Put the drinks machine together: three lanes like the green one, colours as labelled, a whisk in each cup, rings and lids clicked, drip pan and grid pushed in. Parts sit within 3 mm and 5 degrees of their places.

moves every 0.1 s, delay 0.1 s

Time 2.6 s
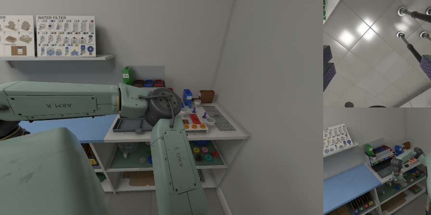C531 R415581287500600500570500429120e498541316 E545531

hold
E490502
E465508
E432516
E405522
E396524
E409521
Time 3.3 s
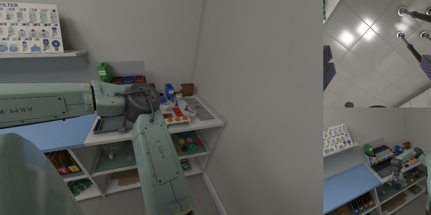C535 R401580262500600500587500451120e473540313 E529534

E438514
hold
hold
hold
hold
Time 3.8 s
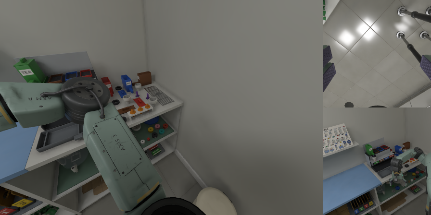C538 R395578235500600500597500476120e450538304 E514538

hold
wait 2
R500495500e500495500
R500487500e500487500
R500480500e500480500
R500479500e500479500
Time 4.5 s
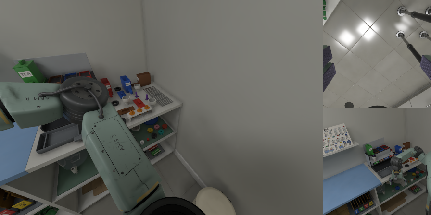C538 R395578235500600500597500476120e450538303 E513538

R500481500e500481500
R500489500e500487500
Re500495500
hold
hold
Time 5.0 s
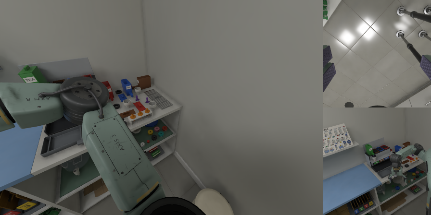C538 R395578235500600500597500476120e450538303 E513538

R500499500
hold
B502501504
B507503515
B514506530
B522510546
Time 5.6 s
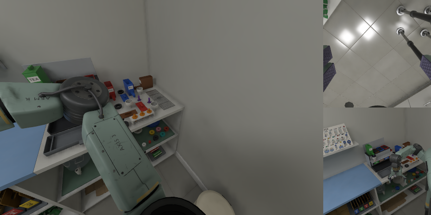C538 R395578235500600500597500476120e450538304 E513538

B528513558
B531514565
B532515569
B531515568
B530514564
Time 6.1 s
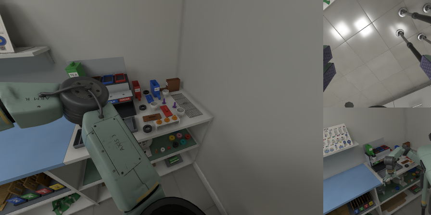C538 R395578235500600500597500476120e450538303 E513538

B525512554
B520509542
B512505526
B505502513
B505500511
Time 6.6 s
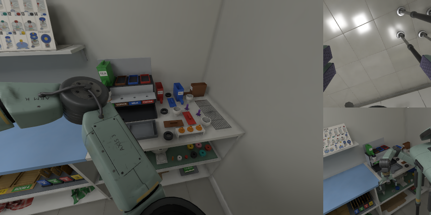C538 R395578235500600500597500476120e450538303 E513538

B511500522
B520500539
B528501553
B533501563
B535501568
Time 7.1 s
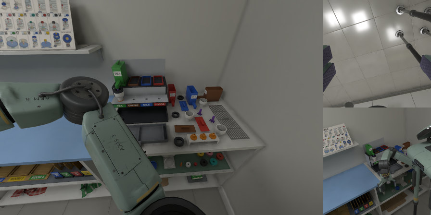C538 R395578235500600500597500476120e450538303 E513538

B535501569
B533501566
B530501559
B525501548
B518500534
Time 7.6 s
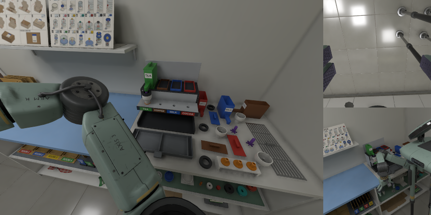C538 R395578235500600500597500476120e450538303 E513538

B508500518
hold
hold
hold
hold
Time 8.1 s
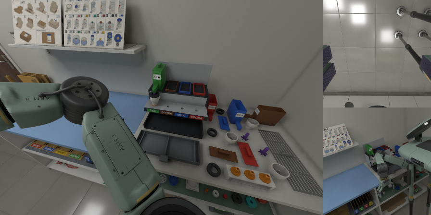C538 R395578235500600500597500476120e450538303 E513538

hold
hold
B500503500
B500511500
B500521500
B500528500
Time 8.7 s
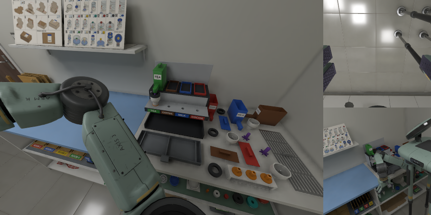C538 R395578235500600500597500476120e450538304 E513538

B501529499
B501526499
B500517500
B500507500
hold
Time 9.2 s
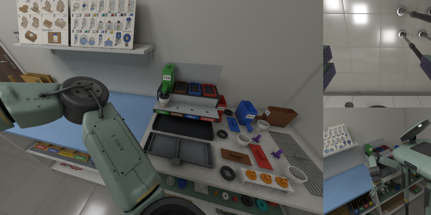C538 R395578235500600500597500476120e451538303 E513538

hold
hold
hold
hold
hold
B505500500
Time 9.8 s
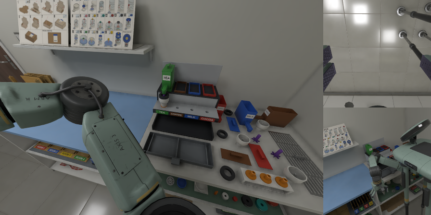C538 R395578235500600500597500476120e450538303 E513538

B518500500
B532501500
B537501500
B532501500
B517500500
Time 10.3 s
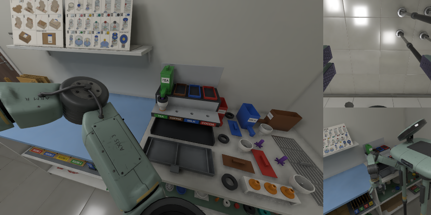C538 R395578235500600500597500476120e451538304 E513538

hold
hold
hold
hold
hold
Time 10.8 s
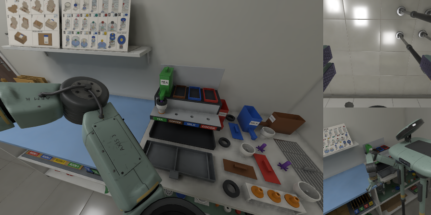C538 R395578235500600500597500476120e450538304 E513538

hold
hold
B500502493
B499505480
B498508464
